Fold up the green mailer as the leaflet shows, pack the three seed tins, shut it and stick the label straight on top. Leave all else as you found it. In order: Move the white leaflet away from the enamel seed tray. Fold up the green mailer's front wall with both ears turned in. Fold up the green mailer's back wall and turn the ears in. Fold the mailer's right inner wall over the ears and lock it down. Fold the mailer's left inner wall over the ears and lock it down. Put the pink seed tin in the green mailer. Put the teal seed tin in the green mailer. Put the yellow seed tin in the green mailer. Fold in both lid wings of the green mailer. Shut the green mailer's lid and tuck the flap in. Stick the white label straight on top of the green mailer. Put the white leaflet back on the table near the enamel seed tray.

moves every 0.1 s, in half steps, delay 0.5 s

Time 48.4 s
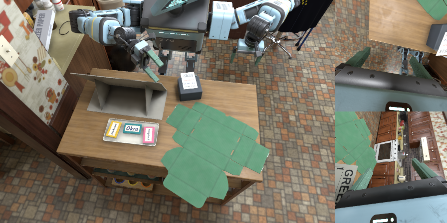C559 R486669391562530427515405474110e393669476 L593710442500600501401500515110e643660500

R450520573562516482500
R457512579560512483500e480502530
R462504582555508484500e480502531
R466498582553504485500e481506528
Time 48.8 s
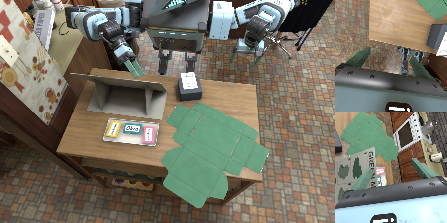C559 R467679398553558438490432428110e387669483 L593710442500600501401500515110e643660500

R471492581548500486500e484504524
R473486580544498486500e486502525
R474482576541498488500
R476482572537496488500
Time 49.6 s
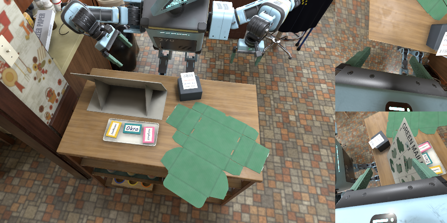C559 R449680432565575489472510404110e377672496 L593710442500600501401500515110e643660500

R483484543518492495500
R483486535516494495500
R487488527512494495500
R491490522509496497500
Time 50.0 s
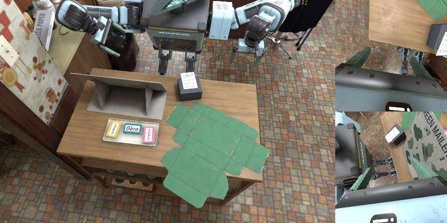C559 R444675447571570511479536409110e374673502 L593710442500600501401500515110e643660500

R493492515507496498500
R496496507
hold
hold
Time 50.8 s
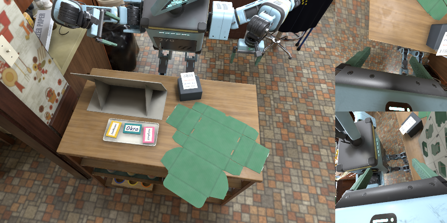C559 R439671458573563526487550414110e373675504 L593710442500600501401500515110e643660500

L514500494497496503500
L521500492496494505500e510516509
L526502489496492505500e513520512
L529502486494492506500e515528513
L532504485493492508500
L534508483495492509500
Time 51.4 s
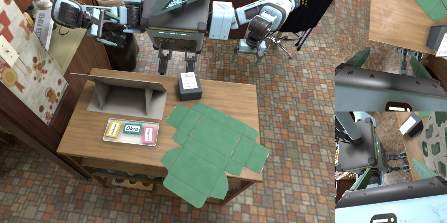C559 R439671458573563526487550414110e373675504 L594710442499600500401499513110e644661501

L535512482495490509500
L534514479495490509500e518548503
L530516476495492509500e517550499
L529522473495494509500e515554492
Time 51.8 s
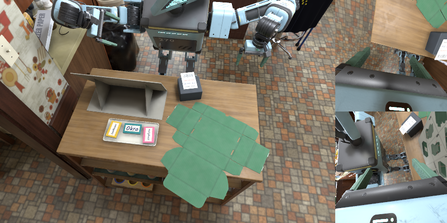C559 R439671458573563526487550414110e373675504 L601710439493600495400494507110e648669504

L525524472495496509500e512556487
L520526469497498510500e510556482
L515528465498498508500e506552475
L507528463498500506500e502550465
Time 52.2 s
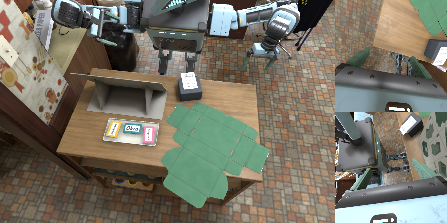C559 R439671458573563526487550414110e373675504 L608713434486599491401486501110e652679504

L500526460497502503500e500544460
L495524456497502501500e495540456
L491520455498504499500e491536453
Re502498501 L486518456499506497500e488526450
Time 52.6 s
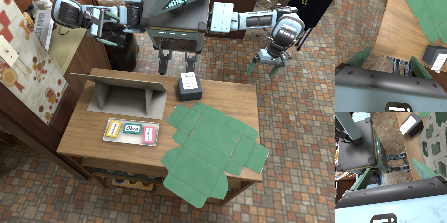C559 R439671458573563526487550414110e373675504 L612719427480597488402479499110e654691501

L485514455499508496500e486518450
L479508452498508493500e484510445
L478504456497508491500e482502449
L481500461497506491500e483498455
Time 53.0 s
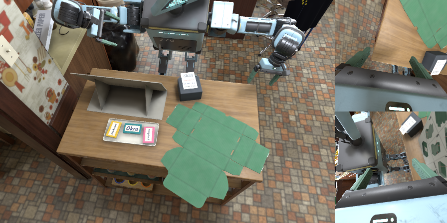C559 R439671458573563526487550414110e373675504 L612723419478597487403478501110e653698494

L482496463497506491500e482494457
L482492465497506489500e483488461
L485490468495506488500e483482466
L487488473497504489500e484484470
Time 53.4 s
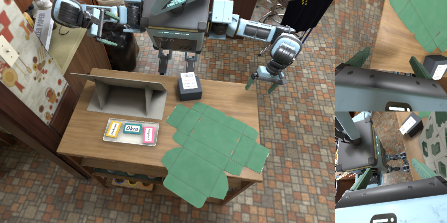C559 R439671458573563526487550414110e373675504 L608726410480597487402481507110e650702482

L491488476497502489500e487486475
L491488481497502491500e488486477
L493490483496502492500e491490482
L495492488497502495500e492492485
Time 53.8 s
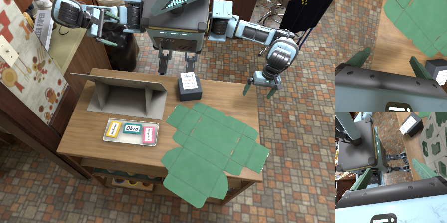C559 R439671458573563526487550414110e373675504 L604725401489598485401491513110e645700471

L498494493499502496500e495494490
L499498496e497496495
L499500497e499498497
Le501500498
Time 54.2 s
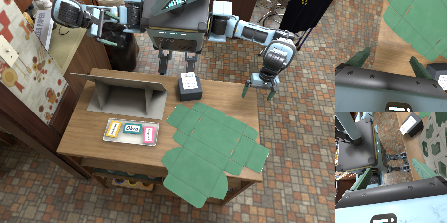C559 R439671458573563526487550414110e373675504 L602722397496599483401498514110e642697467

hold
hold
R492512451500500500460e512514460 L499504502500500500460
R484528403500500500460e526522422 L499510504500500500460
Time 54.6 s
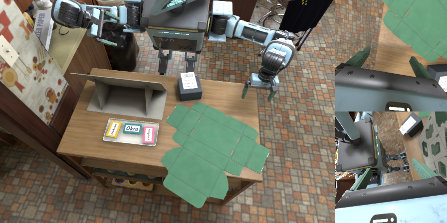C559 R439671458573563526487550414110e373675504 L602721395497599483401500515110e641696465

R483538378500500500460e537514413 L499514502500500500460
R483536380500500500461e546502420 L500512500
R484536384e555502417 L501512504
R484534388e563502417 L501510504
R488526417e554496439 L501508503500500500460
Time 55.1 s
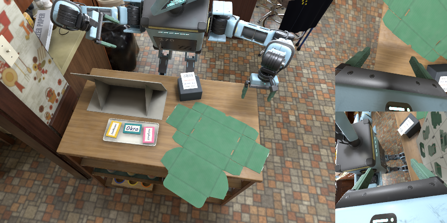C559 R438674448573563526487550414089e375677496 L601722396497599483401500515110e641697466

R493518450 L502506501500500500460
R494510467 L499502502500500500471
R495508469
R496512465e535484475 L499504502
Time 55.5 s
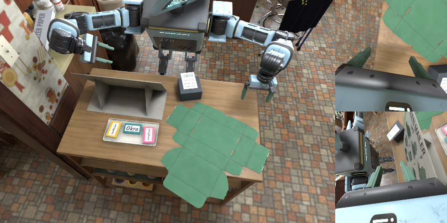C559 R434680426573563526487550415050e383678483 L601724396497598483401500515099e642697466

R498512466e539470481
R498510472e543462484 L502504501
R497506482e533474489
R497500491e516490497
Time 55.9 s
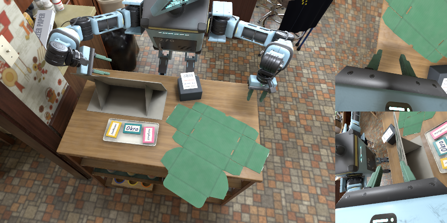C559 R432684415573563526487550415050e393677472 L601725397497598483401500515048e642698467

Re504496499 L498500499
hold
hold
hold
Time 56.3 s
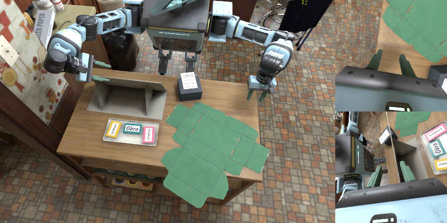C559 R432686408573563526487550414050e403671467 L602726397497599483401500515048e643698467

hold
R508532500
R520562502e460534515
R531562508e455544517
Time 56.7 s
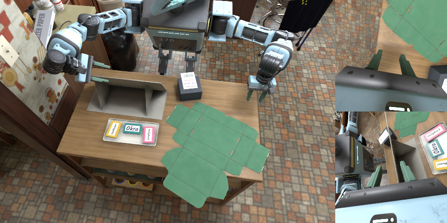C559 R432686407573563526487550414050e403671467 L601726397497599483401500515048e643698467

R534542511e466534517
R524520510e480520511
hold
hold
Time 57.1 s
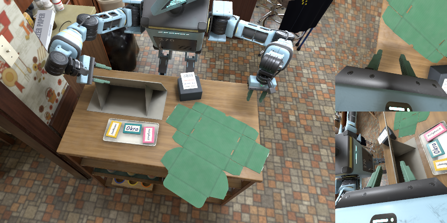C559 R433691407573563526487550414050e402671468 L601726397497599483401500515048e643698467

R501500498500500500460
R501500498500500500460
R500500500500500500460
R500500500500500500464
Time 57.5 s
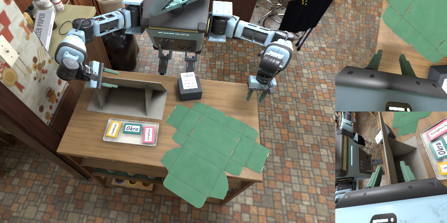C559 R439698409573563526487550414050e394679470 L601726397497599483401500515048e643698467

R500500500
hold
hold
hold
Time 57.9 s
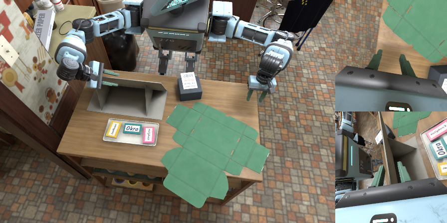C559 R439698409573563526487550414021e394679470 L601726397497599483401500515048e642698467

R497462501500504500500e502494501
R493426508500508500500e501484504
R480430525500520500500e468486536
R465464539501534498500e428506572
R454484548499542497500
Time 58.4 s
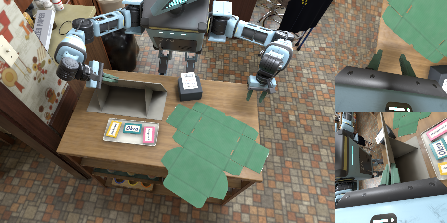C559 R439698409573563526487550415003e394679470 L601726397497599483401500515048e642698467

R451494550501542498500
R454498548503540499500
R454498547502540501500e447530590
R454498548500540500500
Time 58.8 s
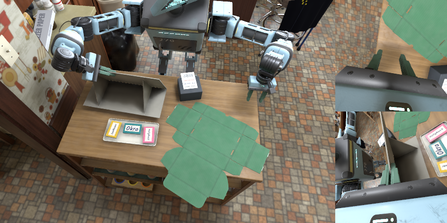C559 R436687412575564517476550417003e387677478 L602727397497599483401500515048e643698467

R451500550501540498500
R452498548501540498500
R454498547501540498500
R456498547501540498500
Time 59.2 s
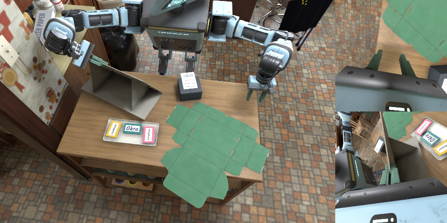C559 R426686423577564492452550428003e372682499 L601726397497599483401500515048e643698467

R456496547501540498500
R454498547500540500500
R456498547500540500500
R456498547501540498500
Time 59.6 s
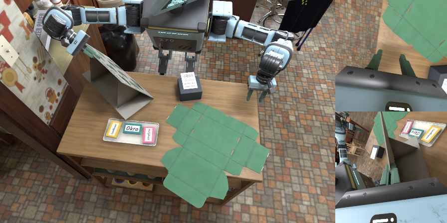C559 R416686433571563468432549446003e365689519 L601726397497599483401500515048e643698467

R456498547501540496500
R454500547501540498500
R454502547500540500500
R459520544501538498500
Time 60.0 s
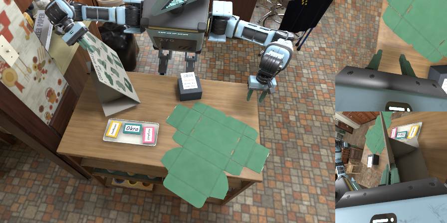C559 R406686443557563448418549470003e364696535 L601726397497599483401500515048e643698467

R465542539501532498500
R478556523501518498500
R493560508500504500537
R500540500
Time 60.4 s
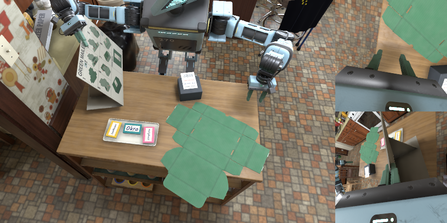C559 R396686453539563433413550497003e365703548 L601726397497599483401500515048e643698467

R502514501
hold
hold
hold
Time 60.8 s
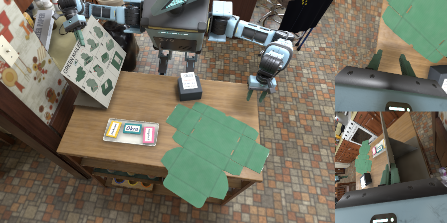C559 R390695460525563427414550514003e369710560 L601726397497599483401500515048e643698467

hold
hold
R494460519500500500508
R487420536e493474489
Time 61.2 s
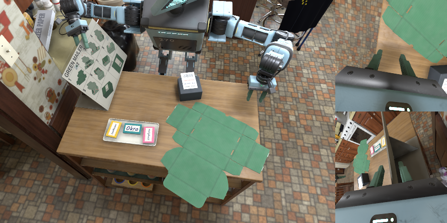C559 R390699460526563427414550513040e370711561 L601726397497599483401500515048e643698467

R487400536
R492406525
R496440511
hold
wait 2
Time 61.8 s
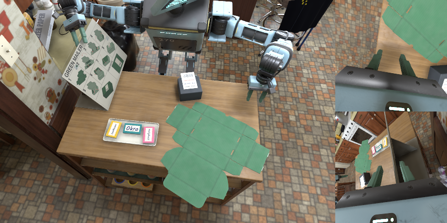C559 R389690464526563427414550513048e369708560 L601726397497599483401500515048e643698467

R500500500 B500501500
B500504500
B500508500
B500512500
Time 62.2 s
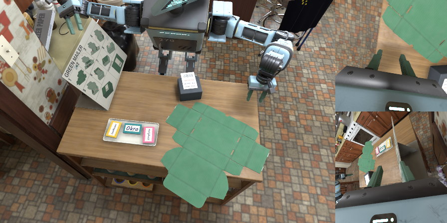C559 R388677467526563427414550513048e367703553 L601726397497599483401500515048e643698467

B500516500
B500520500
B500524500
B499527500
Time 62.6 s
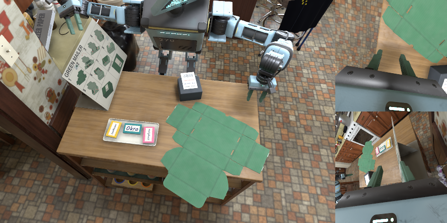C559 R388677467526563427414550513048e367703553 L602726397497599483401500515048e643698467

B499530500
B500532500
B500534499
B500536499
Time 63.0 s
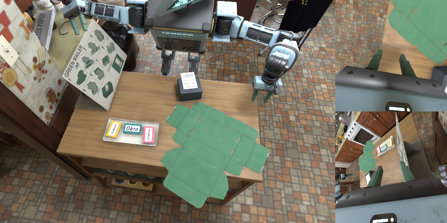C559 R394677466526563427414550513048e374703552 L608726396497599483401500515048e650698466

B500537500
B499538500
B499538500
B500538500
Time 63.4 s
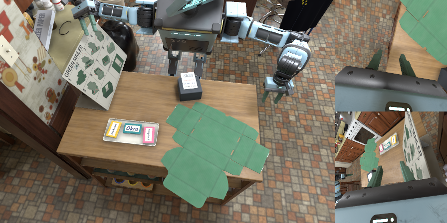C559 R409677464526563427414550513048e390704550 L623726394497599483401500515048e666698464

B500538500
B500537500
B500535500
B500532499
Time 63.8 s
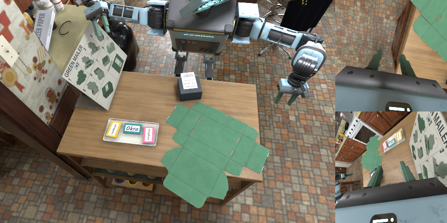C559 R423677462526563427414550513048e402704549 L637726391497599483401500516048e678698462

B499530499
B499528500
B500525500
B500521500
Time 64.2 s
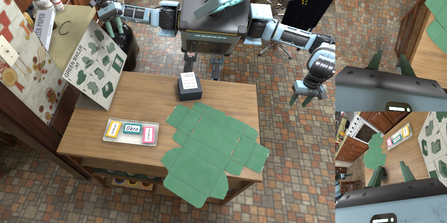C559 R441677459526563427414550513048e422704545 L655726389497599483401500516048e698698459

B500517500
B500513500
B500509500
B500505500
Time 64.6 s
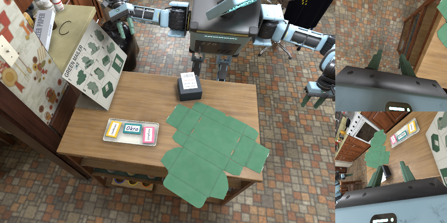C559 R454677458525563427414550513048e434703544 L667726387497599483401500516048e710698457

hold
hold
R540504471512502502500 L468504490502506501500
R585504441524506503500 L439510479502510501500
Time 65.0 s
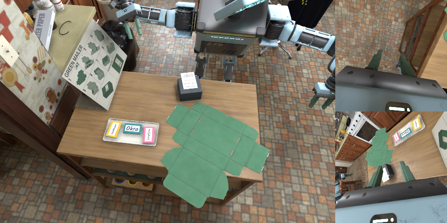C559 R461677457525563427414550513048e440703543 L674726386497599483401500516048e716698456

R603506423530506505500 L429516474504512501500
R602506427530506505500 L429516474504512501500
R600506433528506504500e514436362 L427512478504512501500
R600506433528506504500e529434365 L427512478503512503500
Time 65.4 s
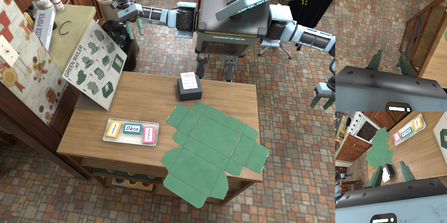C559 R461677457525563427414550513048e441703543 L675726386497599483401500516048e716698456

R599510432528506504500e542438371 L427514478503514503500
R599522432530506505500e553448376 L428514476502514501500
R590546438530506505500e554466393 L428514476502512501500
R584568444528506504500 L427512478503512503500
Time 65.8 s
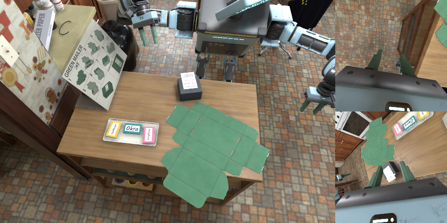C559 R481678442520578440414543526048e438691518 L661729381495599486403499524048e709698446

R576582450528506504500 L427512478503512503500
R571590453528506504500 L428512476502512501500e442496463
R569594454526506504500 L428514476502512501500e443494468
R566596457524506503500 L429512478501512503500
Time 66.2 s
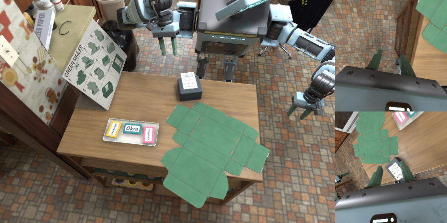C559 R505682426514591460414531540048e450677484 L643732375493599489406497534048e697699434

R555602465520504504500 L429514478503512503500
R542610473514502502500e532542458 L430514476504512501500
R529620482506502500500e514546475 L439522481502510501500
R519622487e503552484 L452530485500508500500
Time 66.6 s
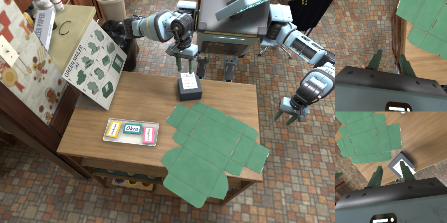C559 R521700415509598480415518550048e462678466 L627735370491599493410495542048e684699426

R516614490e501554490 L464538489499506502500
R511598493e505548489 L471542491501506503500
R506556495 L485526493
hold
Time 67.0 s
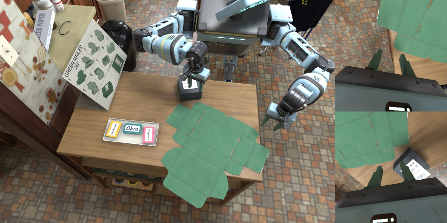C559 R532723408506600494416508554048e469687456 L612738365489599496414492550048e671700421

R500500500
hold
hold
hold
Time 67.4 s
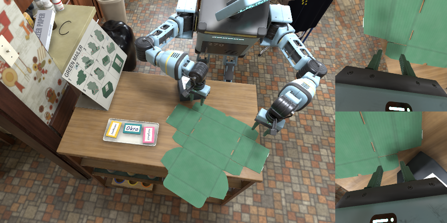C559 R535744406506600494417509554048e469695455 L605745363488599497416491554048e666703419

R496526501 L492532498501500498500
R494550500502498501500 L489560496
R494550500 L490558497
R498532499500500500500 L497534497
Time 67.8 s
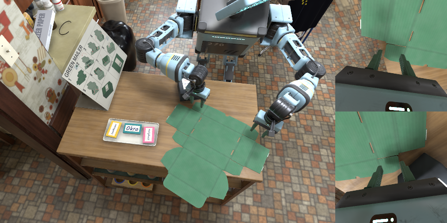C559 R535747406507600494417509554048e469697455 L605747363488599497416491554048e665703419

R499522502 L500522500
R500516500 L500516500
L500516500
R500516500 L500516500502498501500
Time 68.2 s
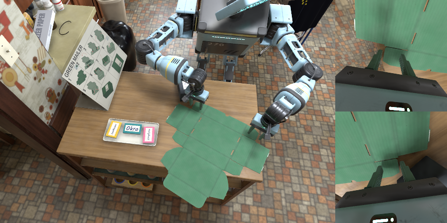C559 R534755406506600495416508554048e469701455 L603756363488599498416491554048e663708419

hold
hold
R510512495 L491512508
R518510489 L483510516
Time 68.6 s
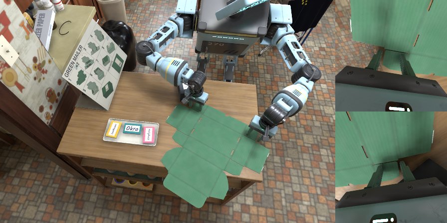C559 R534756406506600494416508554047e469702455 L603758362489599496416492554048e663709419

R521508488 L480508517
R518504491 L484504512
R513496491495500496500 L487498509
R515486492493500496500 L487488509503502505500
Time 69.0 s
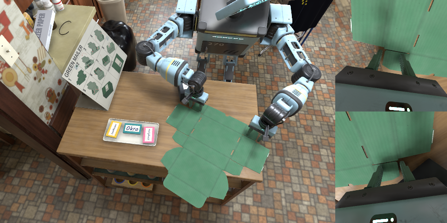C559 R534756406505600494416508554048e469702454 L603758362489599496416493554049e663709419

R515476492491500495500e500484500 L484476510501502509500
R515468492487500494500e497480503 L482470511501502511500e506484500
R519464491485498493500 L479466514502504513500
R523460488483498493500 L474462517502504515500
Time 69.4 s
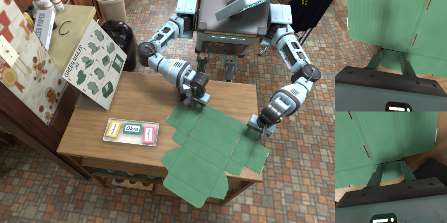C559 R535757405504600496416505554050e471702453 L601758364490599496416494553050e663709419

R526462485481498492500 L471466518503504518500
R531462482480498492500 L469466520504504520500
R536468478478498489500 L463474524504504522500
R543478476476498488500 L456480528503504524500
